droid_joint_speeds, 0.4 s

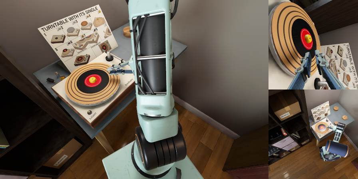R joints 14 31 -31 133 -94 -84 -66, 454 -33 972, 59 72 -37, 30 24 93, 14. Torso joints 313. Base. Head -29 53. Camera -15 99 1441, 52 -29 -80, -49 -87 0

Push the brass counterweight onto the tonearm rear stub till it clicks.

[-0.71, -0.50, 0.12, -0.08, 0.14, 1.04, 1.23, 0.64, 0.000, 0.000, 0.000, 0.000, 0.00, 0.00]
